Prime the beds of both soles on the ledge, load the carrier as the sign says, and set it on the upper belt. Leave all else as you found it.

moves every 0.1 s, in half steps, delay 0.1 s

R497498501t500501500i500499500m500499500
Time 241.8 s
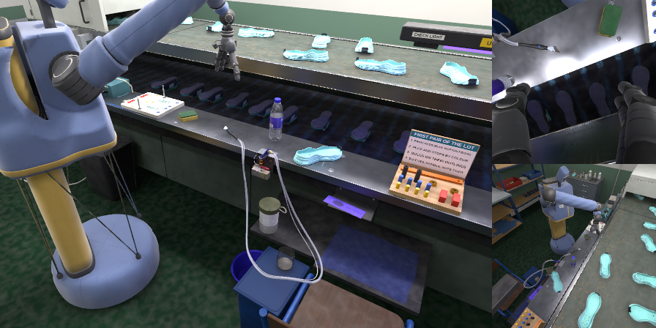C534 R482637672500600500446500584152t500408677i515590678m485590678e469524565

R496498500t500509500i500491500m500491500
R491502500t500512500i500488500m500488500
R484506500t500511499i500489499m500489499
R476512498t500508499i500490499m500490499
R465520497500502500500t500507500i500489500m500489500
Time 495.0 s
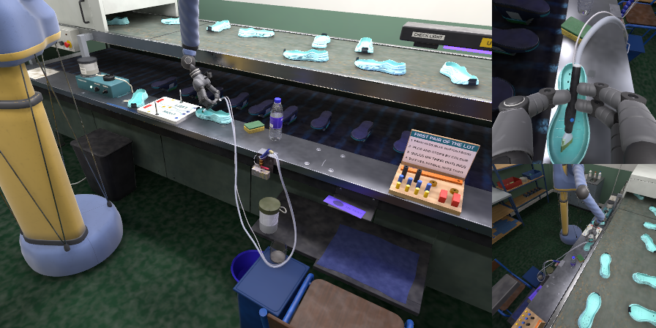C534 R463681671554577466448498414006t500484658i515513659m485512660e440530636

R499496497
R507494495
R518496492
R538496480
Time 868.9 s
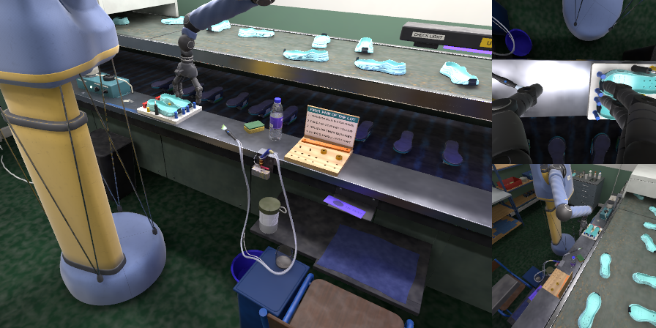C534 R434662649495600502420495560107t500432677i515562678m485562678e517532595

R611506437499530497500t500503500i500501500m500501500e509472348
R606508430502530496500t500503500i500499500m500498500e501466351
R603508424502530496500i500501500m500501500e492466355
R594506414499528497500
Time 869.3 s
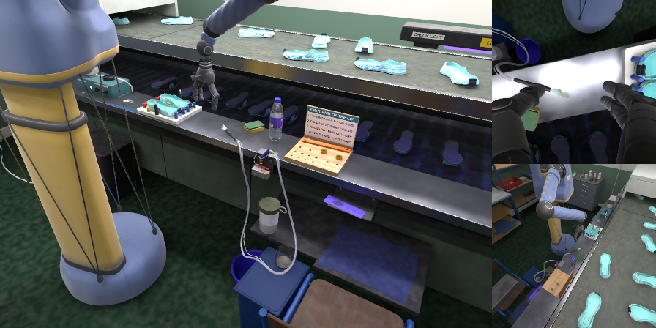C534 R458665635497600503435496576103t500436677i515561678m485562678e519526563

R588506409499530497500m500501500
R584508404499530497500
R582510399499530497500
R585508403501530498500
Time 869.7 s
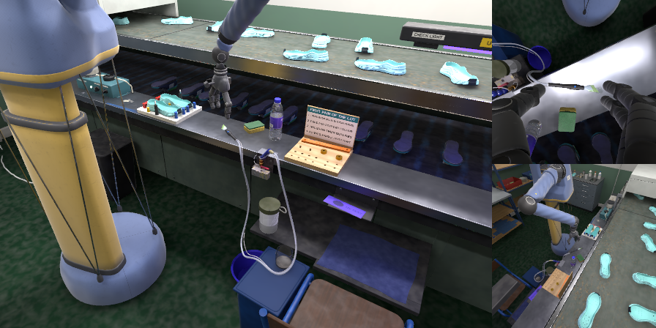C534 R477667615499600503453497588103t500436677i515562678m485562678e515519535

R586508404501530498500
R590508410499528497500e463474409
R594508414499528497500i500501500
R601508423499530497500
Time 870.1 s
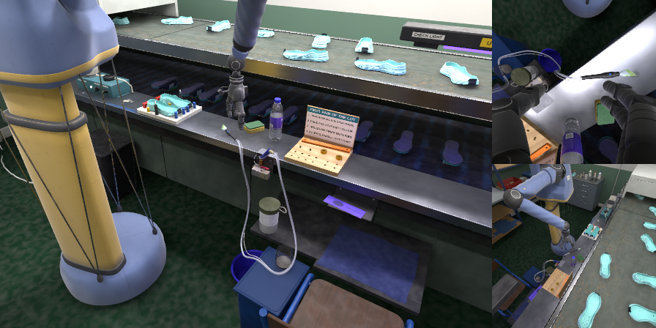C534 R496669595500600503473497596103t500436677i515562678m485562678e507513513

R603508424499530497500
R606508430499530497500e481492464
R607508428496530498500e484498471
R609508429496530498500
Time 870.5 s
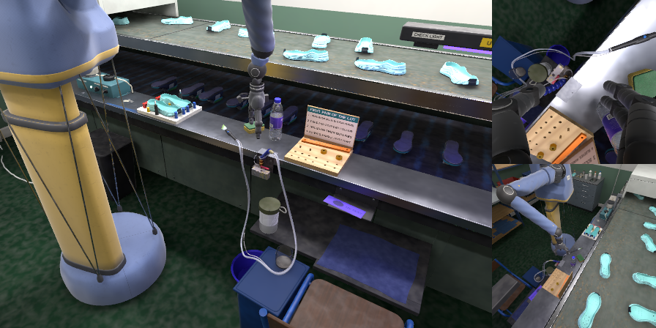C534 R519671579502600502495498600103t500436677i515562678m485562678e502509502

R606508430499528497500
R609508436499528497500e500504500
R613508443499530497500
R619508465497530496500
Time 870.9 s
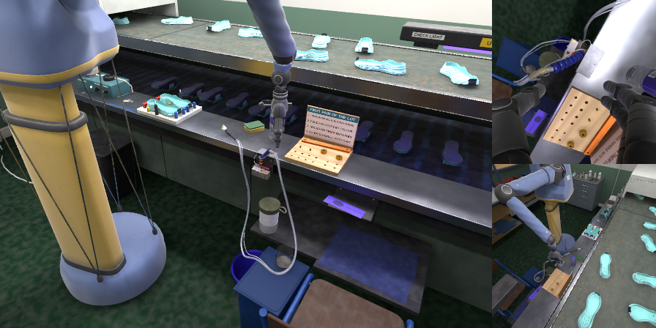C534 R542674565503600501516499599104t500436677i515562678m485562678e500508499

R624508490497530496500
R624512519496530498500
R621514534496530498500
R612512540497526496500
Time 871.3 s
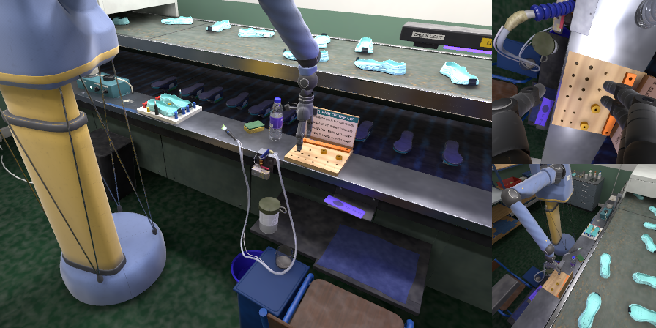C534 R569676563503600499538500592104t500436677i515562678m485562678e506512509

R600512538497524496500
R577516530499518497500
R552524521499512497500
R527524510499506497500
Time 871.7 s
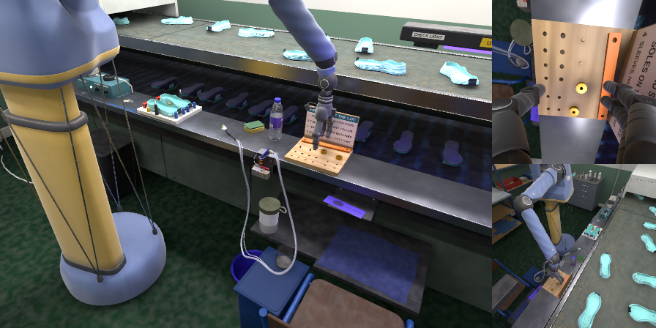C534 R589680569503600498552500585104t500436677i515562678m485562678e513519528

R506520506
R497508501499502497500
R496500500
hold
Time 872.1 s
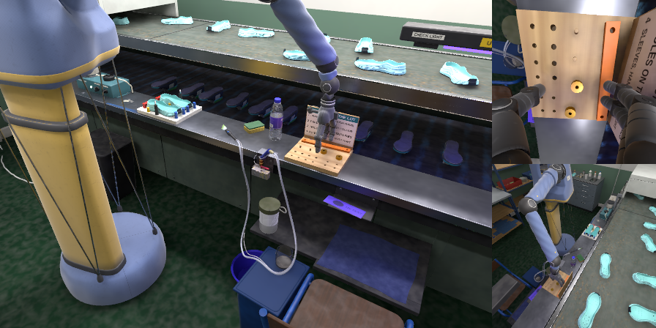C534 R591684570504600497554501584104t500436677i515562678m485562678e515522535

hold
hold
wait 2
R501504503503498504500
R505512507507498508500
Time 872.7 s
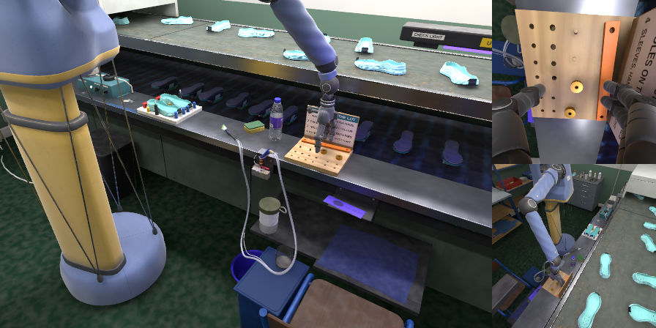C534 R591685571504600497554500584104t500436677i515562678m485562678e515522535

R505522512508500511500
R504526509506500510500
R503522506
R499512502502500501500
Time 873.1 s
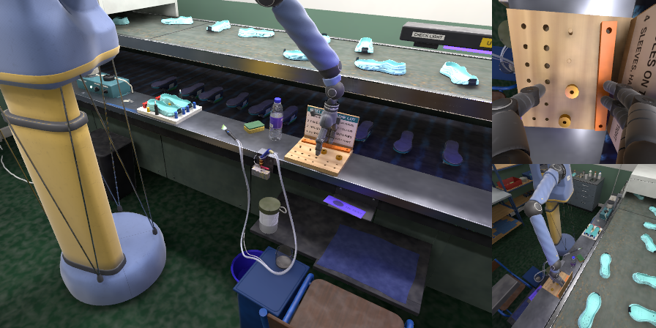C534 R593690573496600502553501585104t500436677i515562678m485562678e517526543

hold
hold
hold
hold
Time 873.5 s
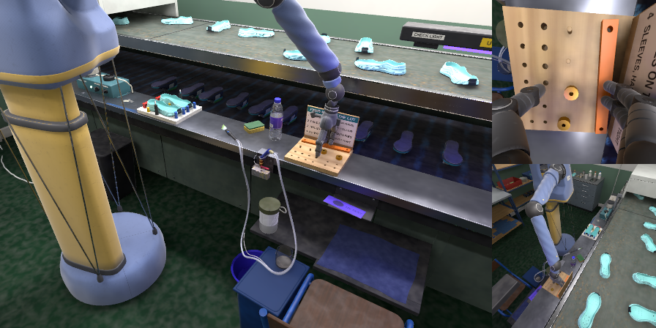C534 R593691573496600502554500584104t500436677i515562678m485563678e517527544

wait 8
R497498501
hold
Rm500499501
R496498498
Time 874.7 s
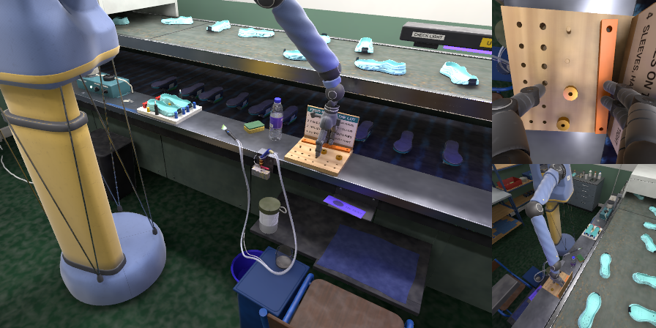C534 R593691573497600502554500584104t500436677i515562678m485562678e517527545

hold
hold
R495498497
R494498494
